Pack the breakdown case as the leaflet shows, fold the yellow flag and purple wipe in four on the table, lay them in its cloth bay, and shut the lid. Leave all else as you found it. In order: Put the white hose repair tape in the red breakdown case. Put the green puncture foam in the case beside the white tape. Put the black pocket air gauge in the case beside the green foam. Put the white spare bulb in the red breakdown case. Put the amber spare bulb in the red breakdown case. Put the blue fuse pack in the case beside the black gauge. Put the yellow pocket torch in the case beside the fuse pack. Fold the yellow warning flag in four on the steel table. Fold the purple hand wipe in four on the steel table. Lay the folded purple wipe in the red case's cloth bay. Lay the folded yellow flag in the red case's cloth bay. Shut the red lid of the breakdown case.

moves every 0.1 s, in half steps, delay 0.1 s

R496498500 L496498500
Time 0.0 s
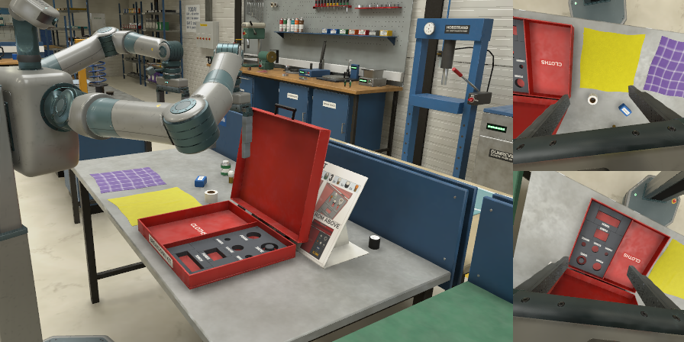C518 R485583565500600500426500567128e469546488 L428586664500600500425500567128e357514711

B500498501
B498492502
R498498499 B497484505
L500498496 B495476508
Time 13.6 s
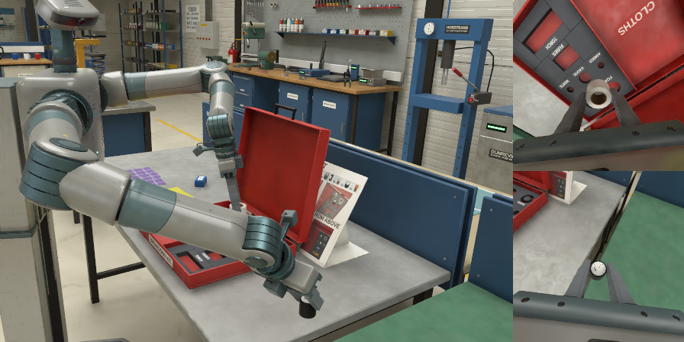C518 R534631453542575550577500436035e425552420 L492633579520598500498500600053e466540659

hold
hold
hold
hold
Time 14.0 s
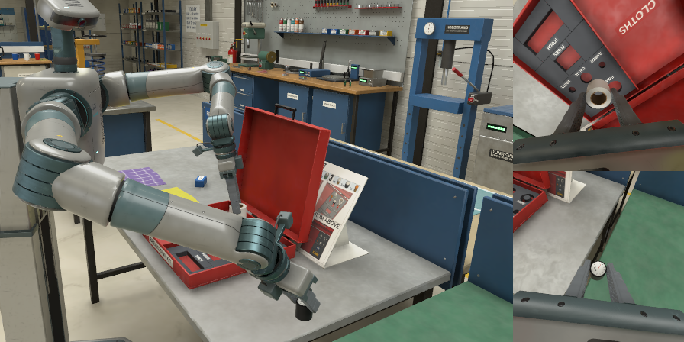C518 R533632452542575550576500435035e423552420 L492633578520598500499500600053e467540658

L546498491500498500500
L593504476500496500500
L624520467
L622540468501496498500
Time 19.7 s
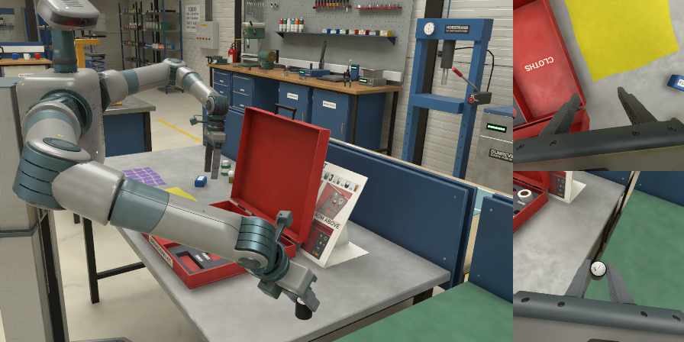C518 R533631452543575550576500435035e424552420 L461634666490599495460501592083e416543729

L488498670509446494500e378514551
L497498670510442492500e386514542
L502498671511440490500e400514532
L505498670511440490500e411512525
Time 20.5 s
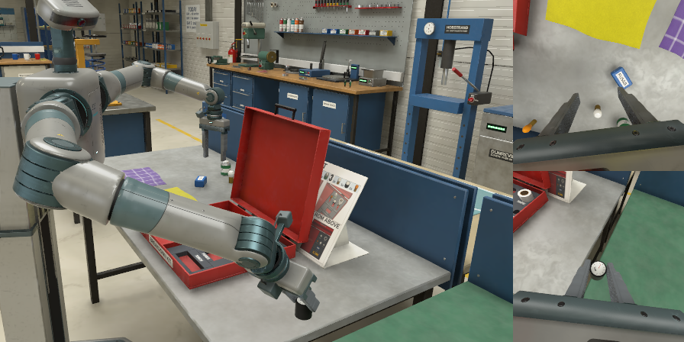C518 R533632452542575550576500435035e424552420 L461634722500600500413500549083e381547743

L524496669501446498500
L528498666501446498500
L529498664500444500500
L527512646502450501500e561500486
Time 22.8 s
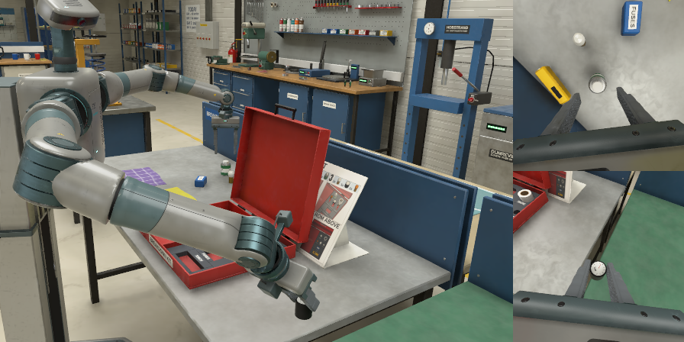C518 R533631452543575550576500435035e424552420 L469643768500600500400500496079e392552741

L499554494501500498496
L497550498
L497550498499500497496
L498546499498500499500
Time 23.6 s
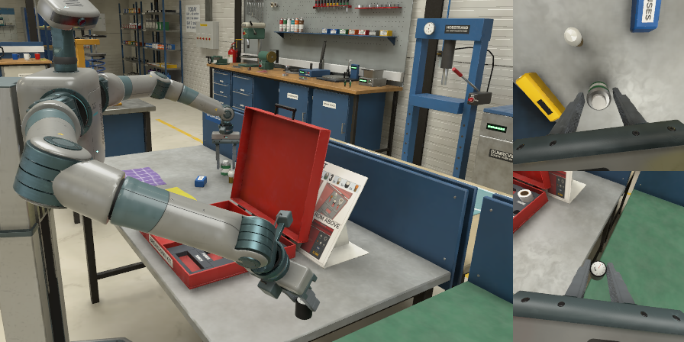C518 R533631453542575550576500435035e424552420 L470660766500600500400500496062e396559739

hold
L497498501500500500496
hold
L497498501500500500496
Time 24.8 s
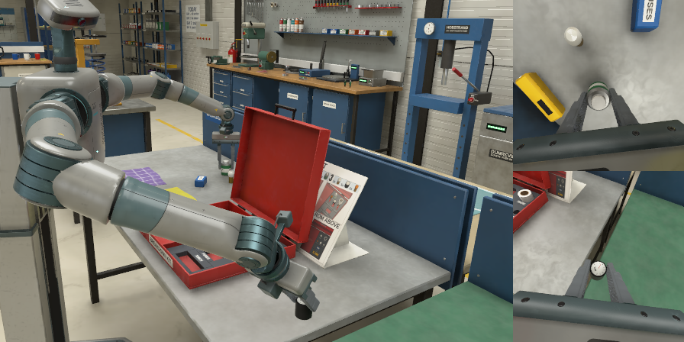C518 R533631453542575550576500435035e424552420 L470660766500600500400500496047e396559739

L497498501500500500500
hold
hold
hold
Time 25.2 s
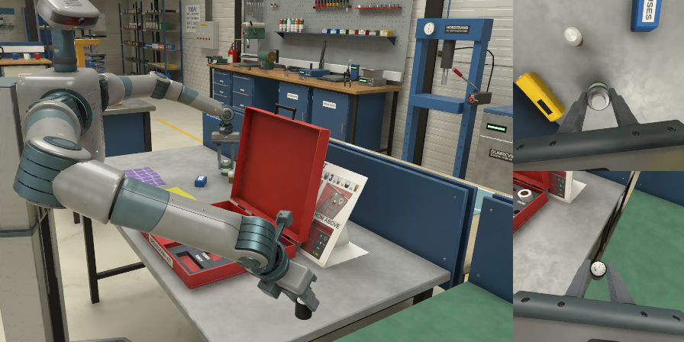C518 R533631453542575550576500435035e424552420 L470660766500600500400500496047e396559739

R481496554500484500500 L498452499e498474503
R464496607500468500500 L499408497
R449496650500454500500 L497372486
R444496661500450500500 L489370465499504502500
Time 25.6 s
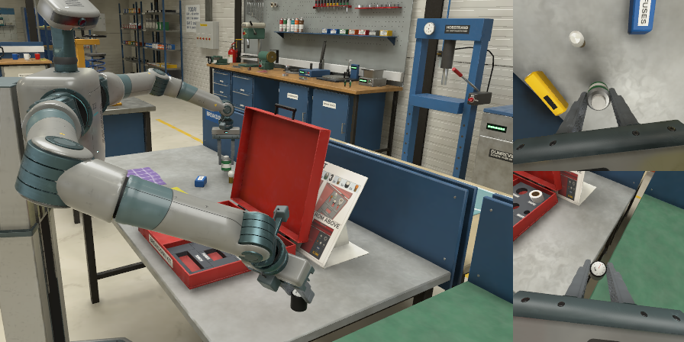C518 R530631463537576554582500443035e424552420 L470652766501600501400501496047e394555740

R440498663502448501500 L480392426496524502500
R442498664502448501500e557490529 L473422384492544502500
R443498663503448499500e563484535 L466456354489558503500
R442498662502448501500 L461480339488562504500e471492505
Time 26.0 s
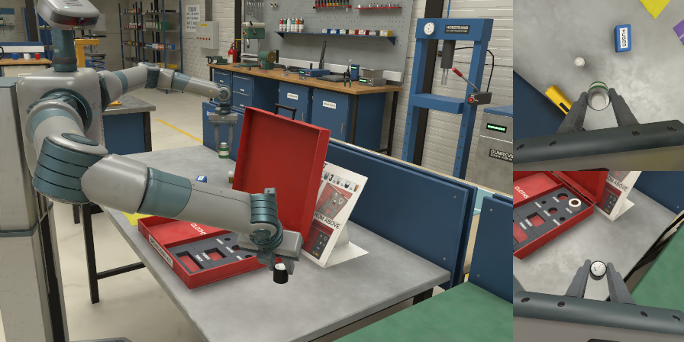C518 R521631490520576562595500470035e430551423 L467635753500600499401500511047e386549742

R443498660500448500500 L461494332488562504500
R443496660500450500500 L463496329488562504500
R441498659500450500500 L466498328490564505500
R441498659502450501500 L470498328490566505500
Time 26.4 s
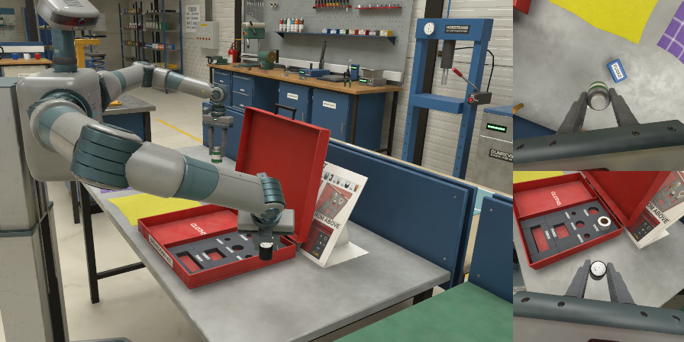C518 R512631517501576565600500499035e442548430 L462633726497600494410500544047e381548743

R442496657502450501500 L475498329492568505500e558490487
R442498657502448501500 L479498329494568506500e575484481
R443496655503450499500e601500606 L482500328494570506500e595480472
R446498648503452499500e595496611 L489500328494568506500
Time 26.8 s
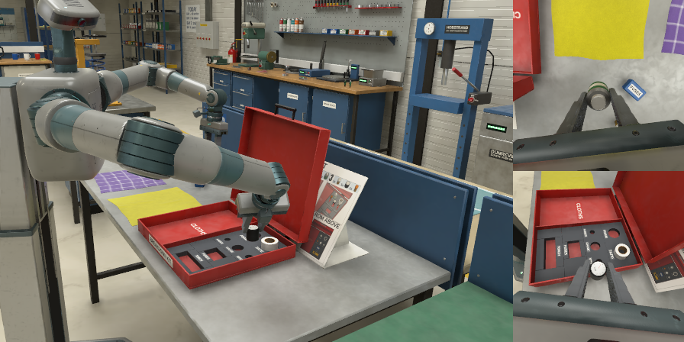C518 R502631543481575563596501528035e457547443 L458633699491599493434499575047e388547741

R460496605503466499500e565500581 L501500328495558504500
R478498554 L514500330497546501500
R490496515500494500500 L531498333499530497500
L546498335500516493500
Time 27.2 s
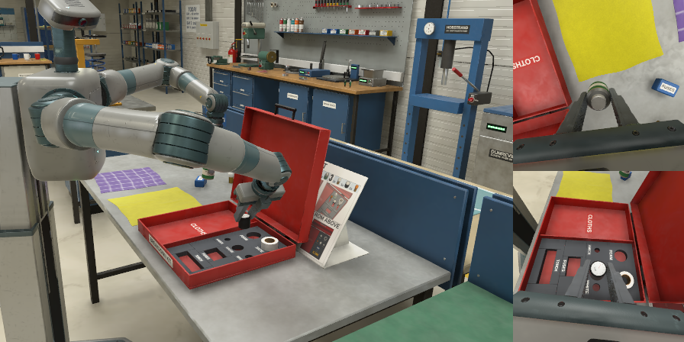C518 R497631560470575559589500545035e469547457 L459633671488599495461500592047e407543734

L558498338501506491500e639490405
L565502343502502489500e638494393
L570500346502502489500e632490380
L570500346502502489500
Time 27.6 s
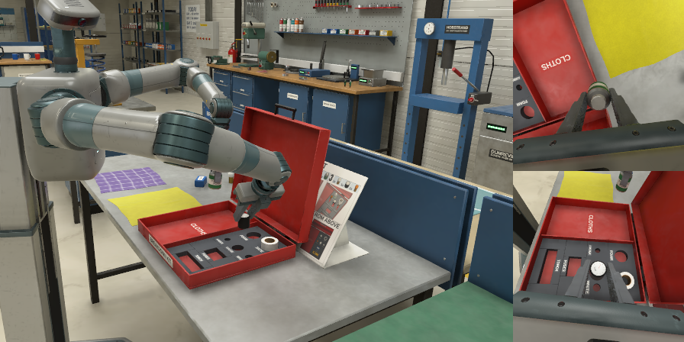C518 R496631560470575558589500546035e470547457 L469633645492600497465500594047e431542720

L573500350502500489500
L577498350502500489500
L585498357501502491500
L591500361500504493500e581510359
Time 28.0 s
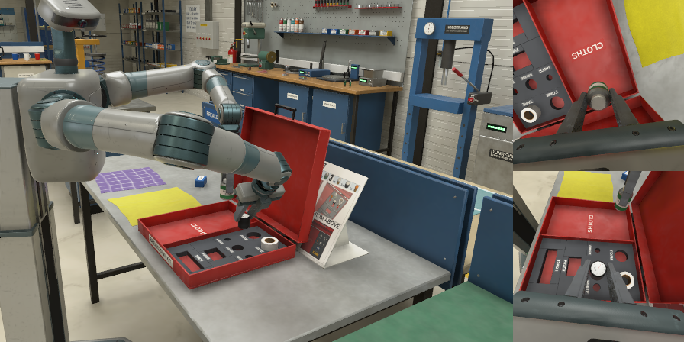C518 R496631560470575559589500546035e470547457 L482634620497600499466500594047e450541698

L599508368499506494500e570520362
L597522379500506496500e560530363
L580544406e544548388
L559562436499504497500e530552415
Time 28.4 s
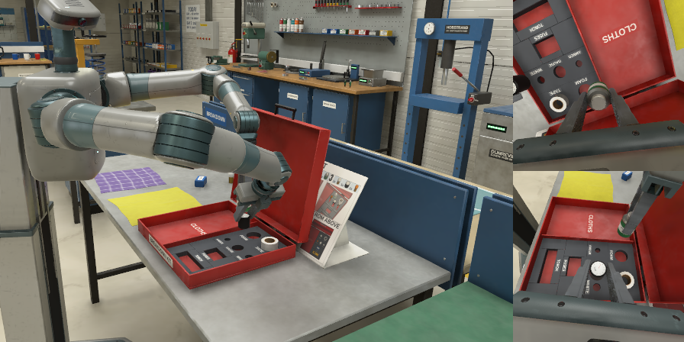C518 R497631559470575559589500546035e470546457 L498636598499600500469500595047e463544675

L533578466
L517582485
L507560497499500497500
L502532501
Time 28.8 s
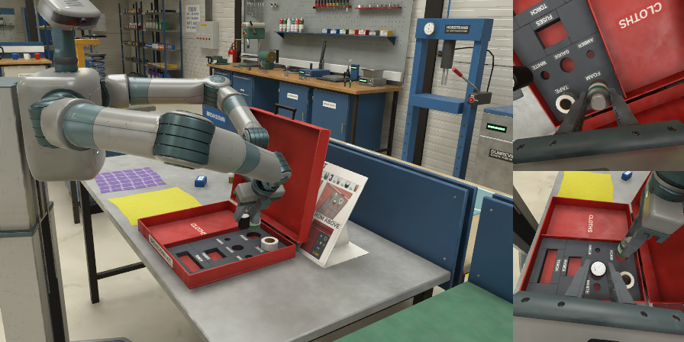C518 R496631559470575559589500546035e470546457 L504649591499600500470500595047e467553663

hold
R497498501
hold
hold
hold
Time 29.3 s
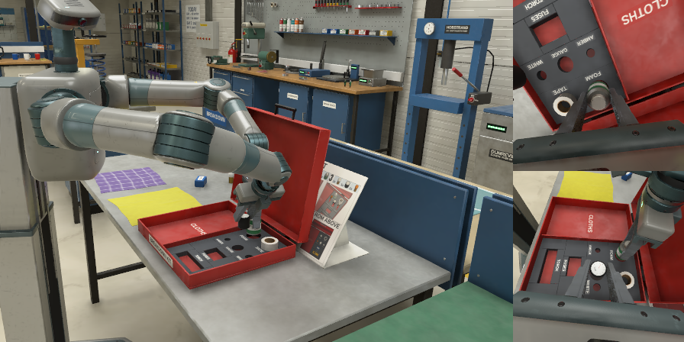C518 R496631559470575559589500546035e470547457 L505651591500600500470500595047e467555662

L498498503
R497500501 L497496505
L496496507
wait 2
L497498501
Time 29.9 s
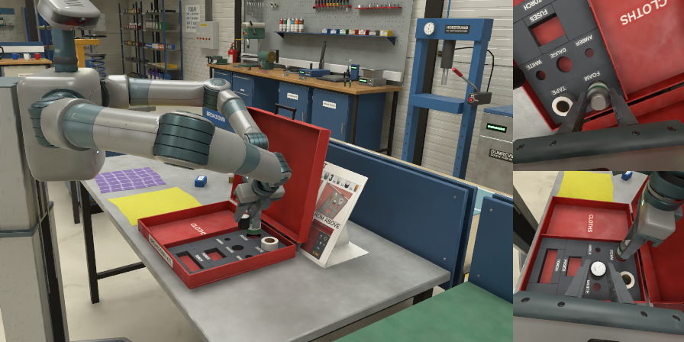C518 R496632559470575559589500546035e470547457 L504651591500600500470500595047e467555663

hold
hold
L497500501
L498504499
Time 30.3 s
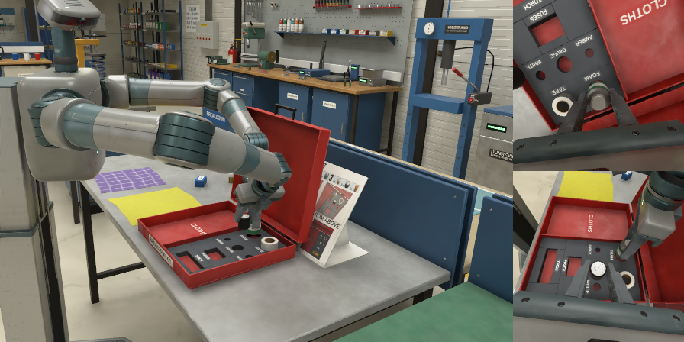C518 R497632559470575559589500546035e470547457 L504651591500600500470500595047e467555663

L498508499
L498510499
L498512499
L497512501
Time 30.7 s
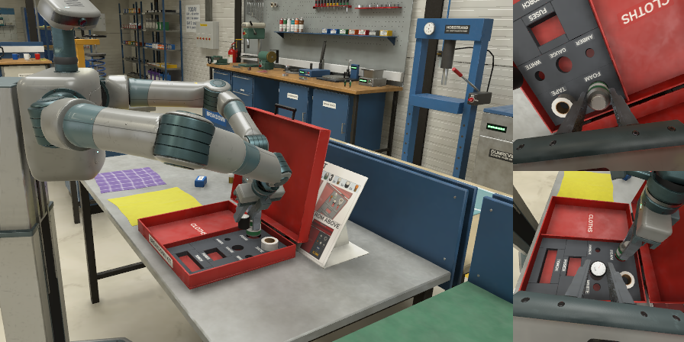C518 R496632559470575559589500546035e470547457 L505653591500600500470500595047e467556662

L499512502
L499512502
L497512501
L497512501
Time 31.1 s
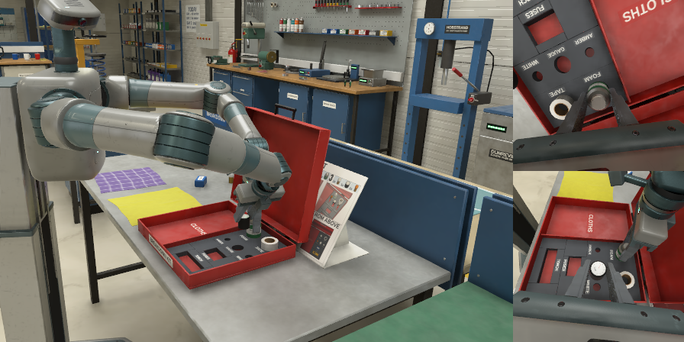C518 R496632559470575559589500546035e470547457 L505655591500600500470500595047e467558662

L497512501
L497512501
L497510501
hold
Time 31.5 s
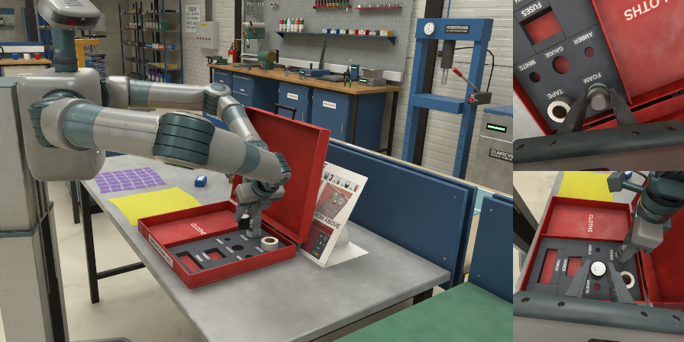C518 R496632559470575559589500546035e470547457 L505658591500600500470500595047e467559662

L497498501
hold
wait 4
L497498501498500499512
hold
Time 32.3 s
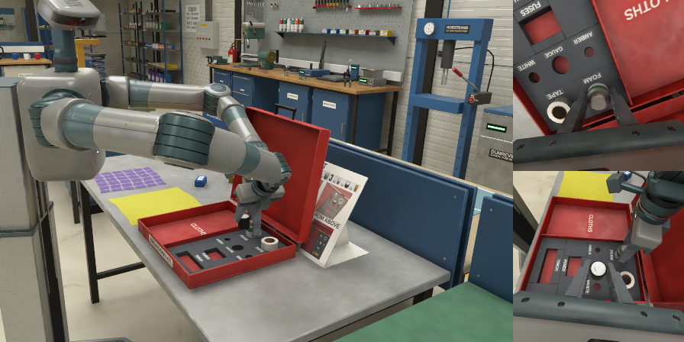C518 R496632559470575559589500546035e470547457 L505658591500600500470500595047e467560661

hold
hold
R495498504 L499496502
R483512532500492500500 L499468502
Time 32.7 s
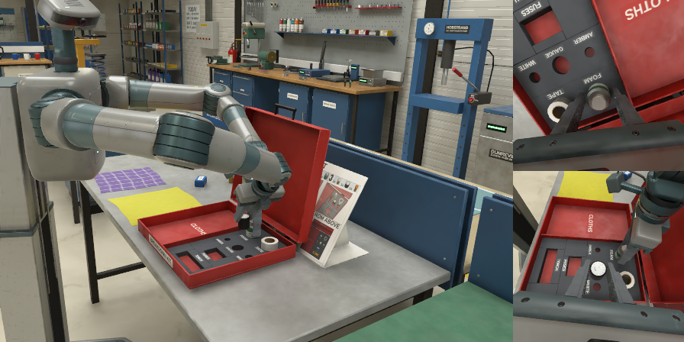C518 R496632559470575559589500546035e470547457 L505658591500600499470501595059e467560662

R469530565500482500500 L498432503
R465552575500480500500 L498396503
R474568557 L493382507
R484582530e522548537 L475392529499498502500
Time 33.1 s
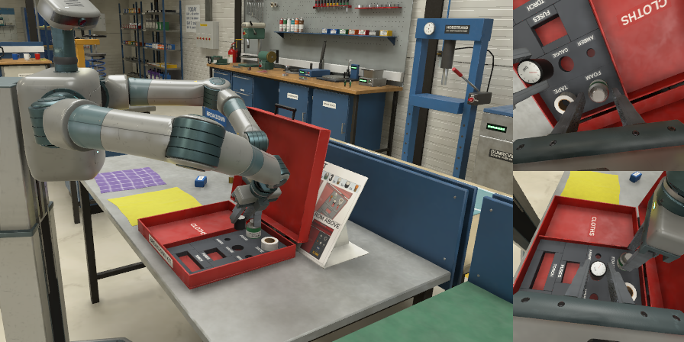C518 R493637568464575556585501553035e474550464 L505647591501600499470501595059e467555663

R492584509 L445414558500496504500e475444574
R496564502 L419448591500492504500e463458602
R496536502 L402472616499490506500
L394492627497490508500
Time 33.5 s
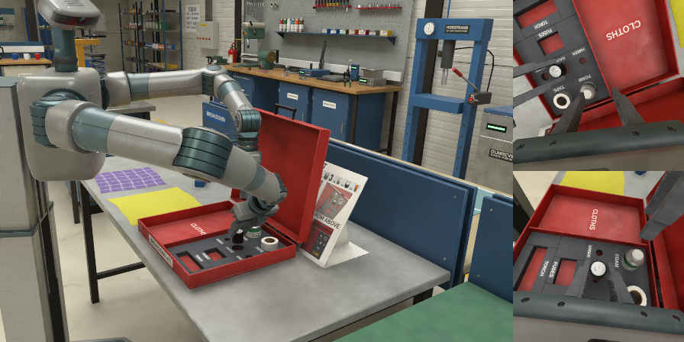C518 R492650570464575556584500554035e477557469 L496634600500600499467501594059e463544674

L394498632497490508503
L399500635497492508500
L406502639499496509500e407500633
L413500646499500509500e397498627
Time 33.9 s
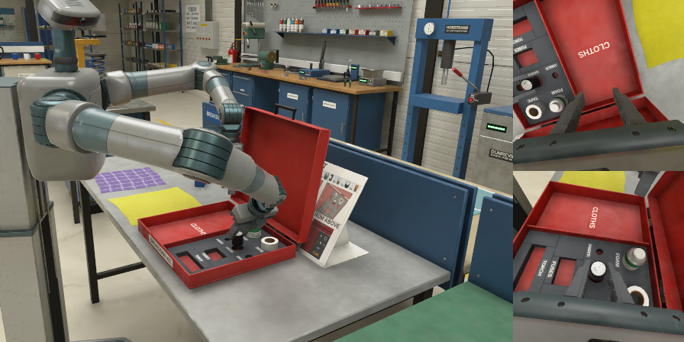C518 R491651570464575556584500554035e477558470 L480633622496600497462502593062e451542697

L421500649499504509500e389502622
L426500652497504508500e380506613
L431500652497504508500e371508608
L439502655497502508500e370510595
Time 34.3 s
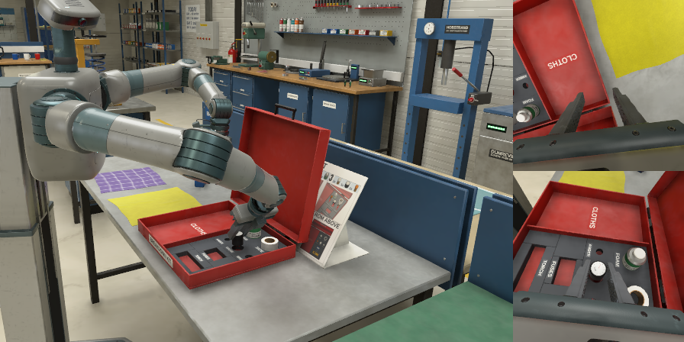C518 R491651570464575556584500554035e477558470 L467633647492600496464501593062e433542718

L449500657500500507500
L471502659502480504500
L494500661507454497500
L513502661509434494500e400510544
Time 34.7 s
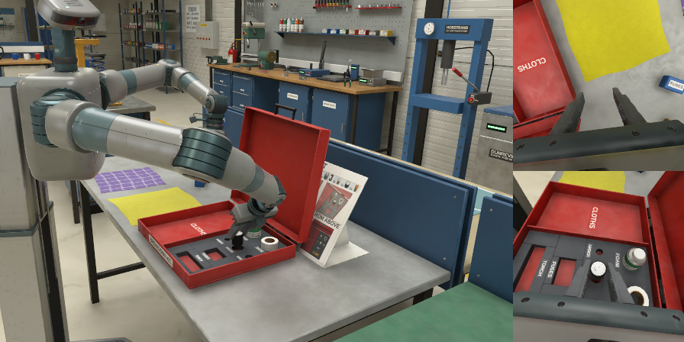C518 R491651571464575556584500554035e477558470 L460634673489599494459501591062e410544733

L526500662510426492500e416510532
L536500662510424492500e437506522
L540502662511424490500e450508516
L546500661510428492500e474504507
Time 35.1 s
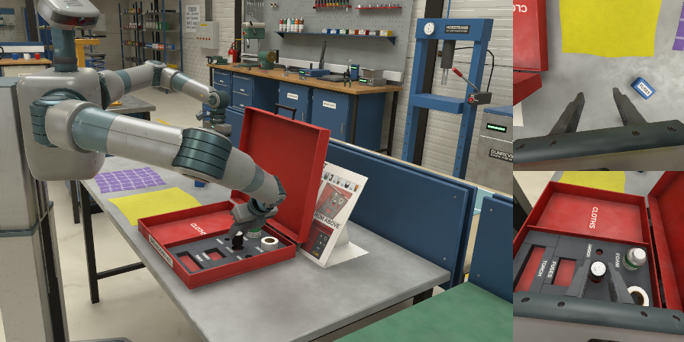C518 R491651571464575555584500554035e477558470 L464634700496600495426500567062e394546740

L550500658509434494500
L556498655505440496500
L559498650504446498500
L546498611504462498500
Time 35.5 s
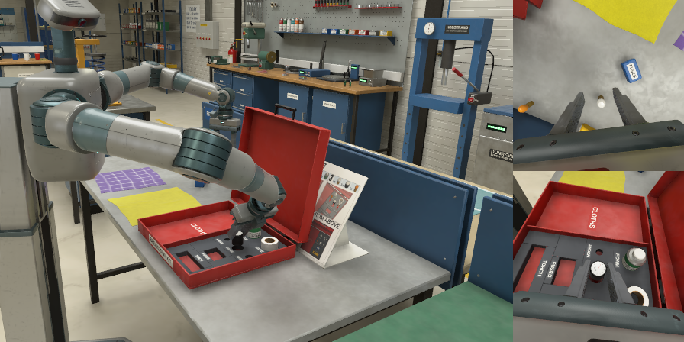C518 R491651571464575555584500554035e477558470 L473635727499600498406500534062e390547741

L529496563504478498500
hold
hold
hold
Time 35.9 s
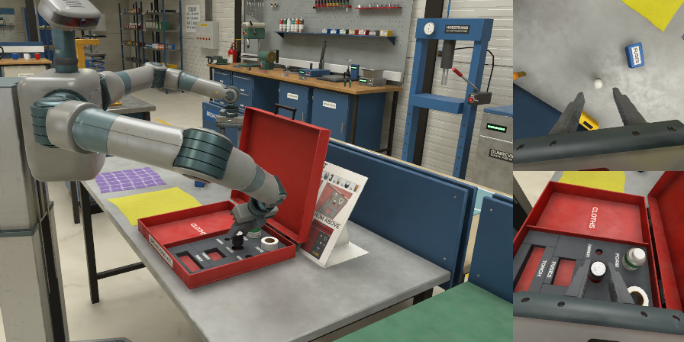C518 R491651571464575555584500554035e477558470 L477635738500600499402500521062e393548740

hold
hold
hold
R499498497 L500498493
R500498496
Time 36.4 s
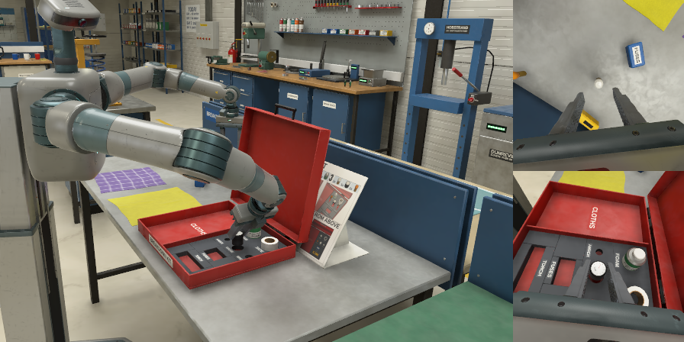C518 R491651571464575555584500554035e477558470 L478635738501600499402501521062e393548740

hold
hold
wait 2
R497500498
R497506498
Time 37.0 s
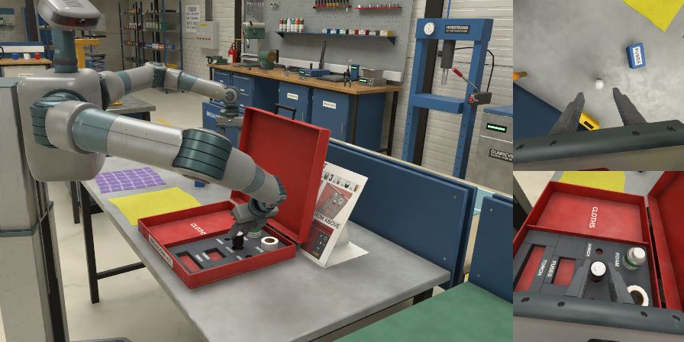C518 R492651570464575555584500554035e477558469 L478635738501600499402501522062e394548740

R497510498
R498512496
R499512497
R499514497
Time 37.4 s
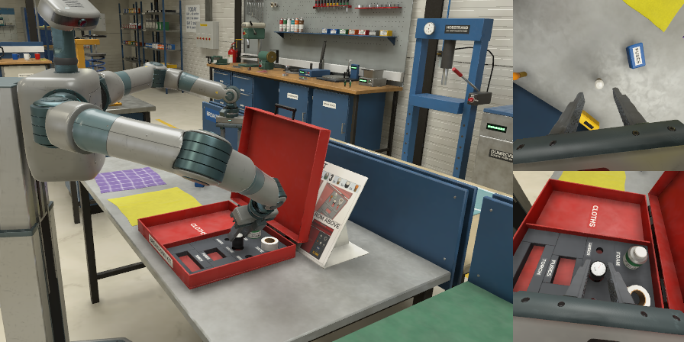C518 R491653570464575555584500554035e477559470 L478635738501600499402501522062e394548740

R498514499
R497514498
R498512499
R498512499
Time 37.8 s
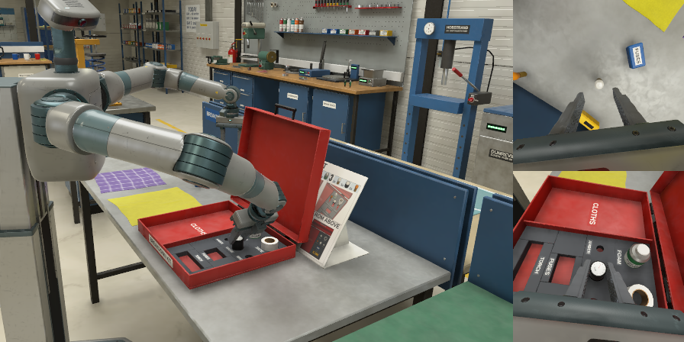C518 R491656570464575555584500554035e477561470 L478635738501600499402501522062e394548740

R499512497
R499514497
R497510498
R497506498
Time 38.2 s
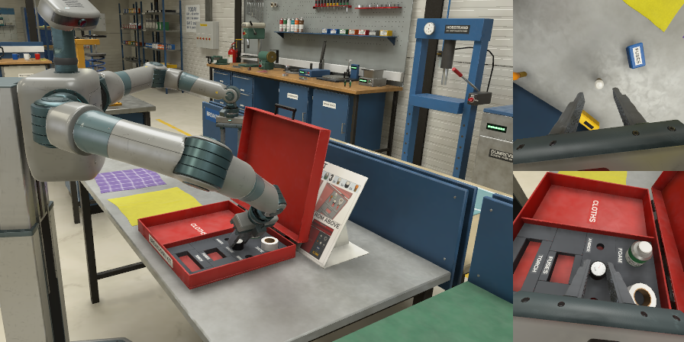C518 R492658570464575555584500554035e477563471 L478635738501600499402501522062e394548740

hold
hold
R498500499500500500512
hold
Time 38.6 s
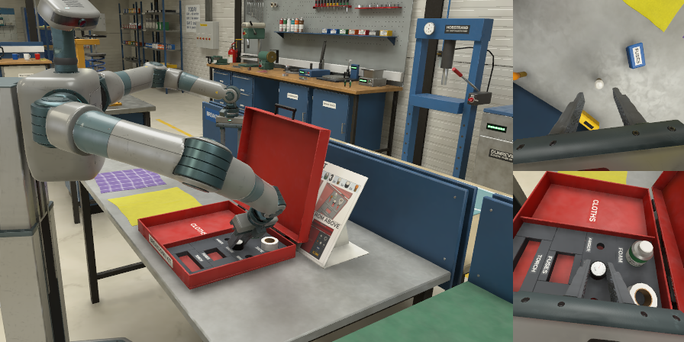C518 R491658570464575556584500554037e477563470 L478635738501600499402501521062e394548740

R498500499
L498496496
R497492498 L498504496500506500500
R497468498 L498532496502532501500
R499440497 L497556498502554501500e520514494
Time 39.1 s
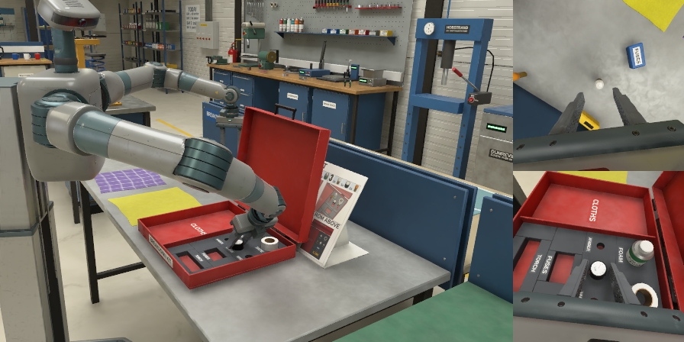C518 R491659570464575556584500554047e477563471 L478635737501600499402501522062e394548740

R499412497 L497550498502548501500
R499394497 L498528499
R496382500
R497386498e491434485
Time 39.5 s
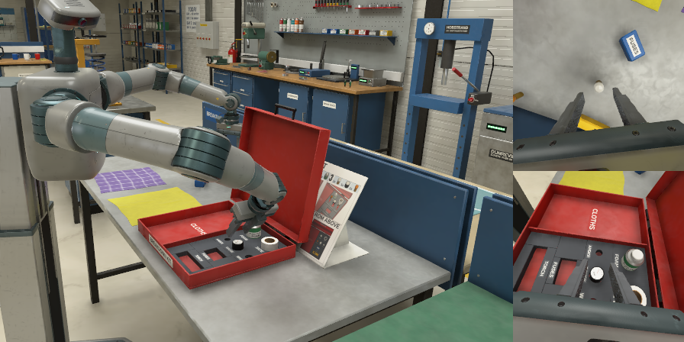C518 R492647570464575556584500554047e476556468 L478643737500600500411500545062e396550739

R497420498 L497498498
R498458499
hold
R500496500500500500500
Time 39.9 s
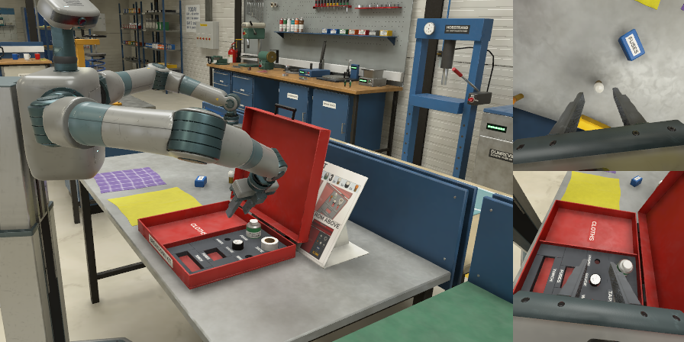C518 R491632570465575556584500554047e475547466 L477643737500600500411500546062e396550739

hold
R497498498
hold
hold
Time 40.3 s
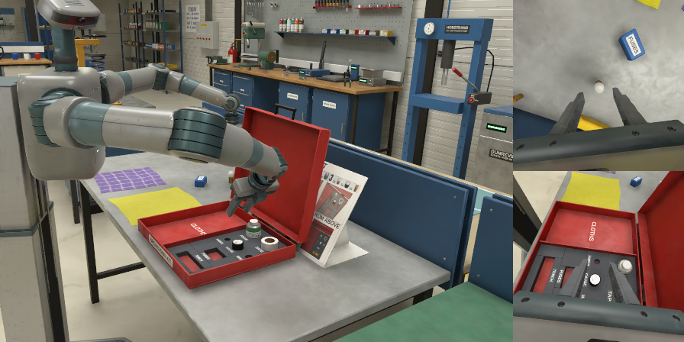C518 R491632570464575555584500554047e475547466 L478643737500600500411500546062e396550739

hold
L498496499
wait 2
L497526498500502500497
L497554498
L497568498500500500497
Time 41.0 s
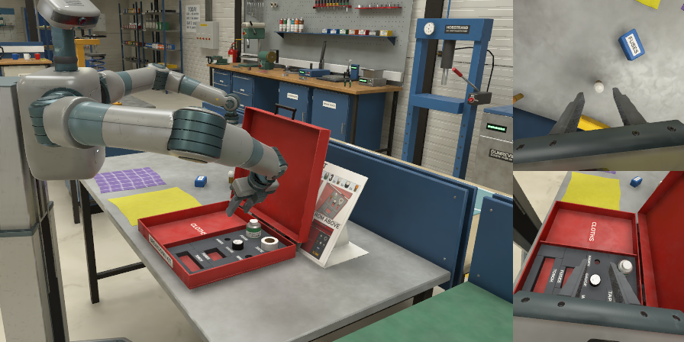C518 R491632570465575555584500554047e475547466 L478644738500600500411500546059e396550739

L498564499501500498500
L498556499501500498497
L497548498
L498532496500500500497
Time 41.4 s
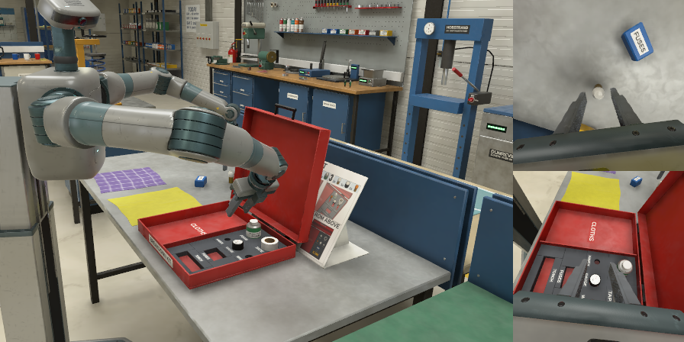C518 R491632570465575555584500554047e475547466 L477655738500600500411500546053e398554738

L499516497
L499504497500500500497
hold
L497496498501500498497
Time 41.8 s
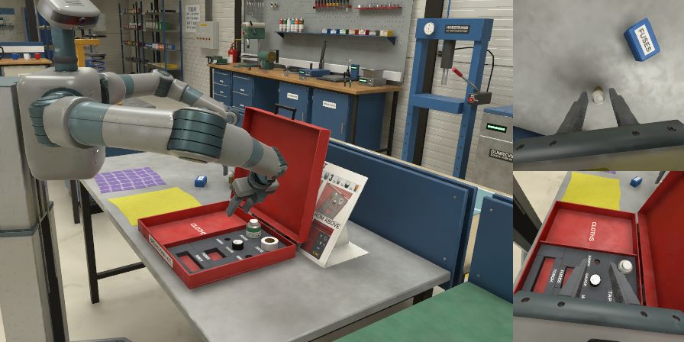C518 R491632570465575555584500554047e475547466 L477660738500600500411500546047e400556738

hold
L498496499500500500497
hold
L498498499500500500497
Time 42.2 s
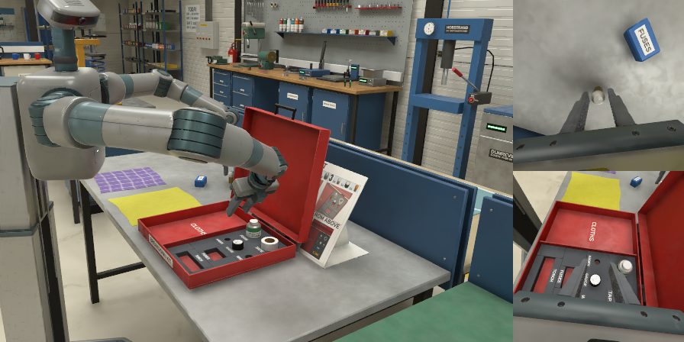C518 R491632570465575555584500554047e475547466 L477659738500600500411500546041e399556738

hold
L497498498500500500497
hold
L499496497500500500497
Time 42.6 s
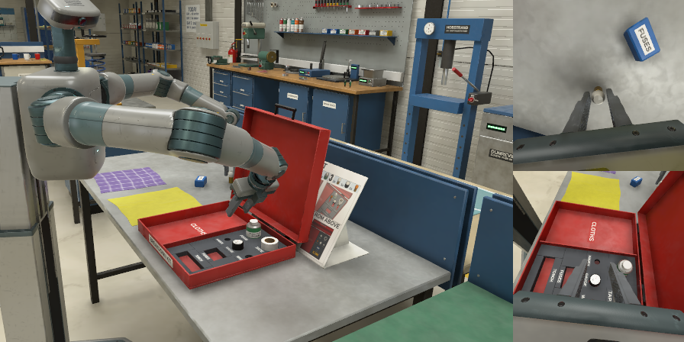C518 R491632570464575555584500554047e475547466 L477659738500600500411500546035e399556738

hold
L499496497500500500497
hold
L498498499500500500497
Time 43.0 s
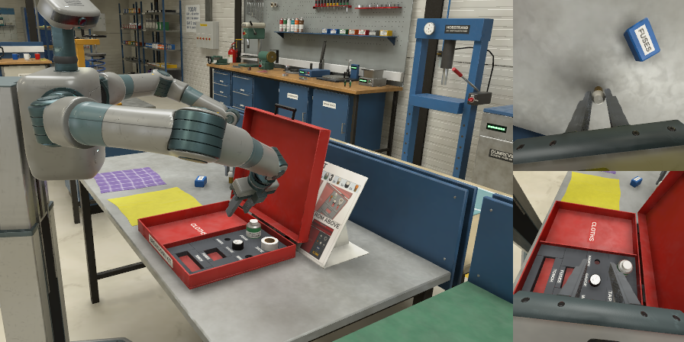C518 R491632570464575555584500554047e475547466 L477659738500600500411500546029e399556738

hold
L498498499501500498497
hold
hold
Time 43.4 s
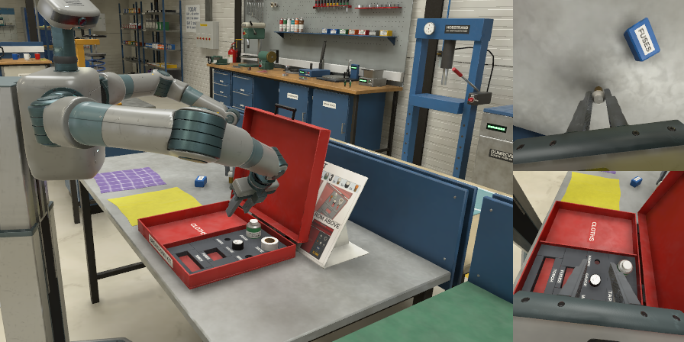C518 R491632570465575555584500554047e475547466 L477659738500600500411500546027e399556738

L497498498500500500500
hold
hold
R542498470500506500500 L498452499
R585498443500512500500 L498406496
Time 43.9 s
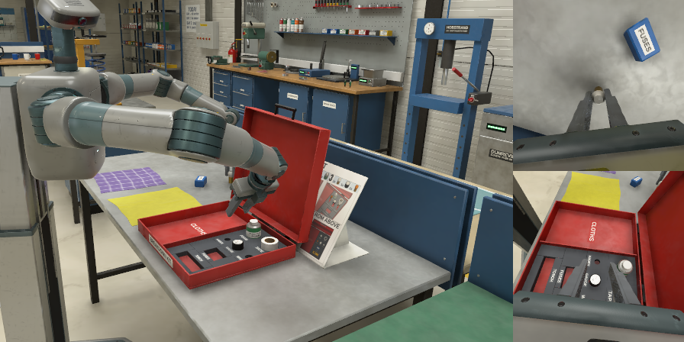C518 R491632570464575555584500554047e475547466 L477659738500600500411500546027e399556738

R619498419500518500500 L494370482
R627498410500520500500 L485366460500504500500e474450507
R630498409501520498500e500518500 L470394420498520503500
R624496415501520498500 L457428384495536504500
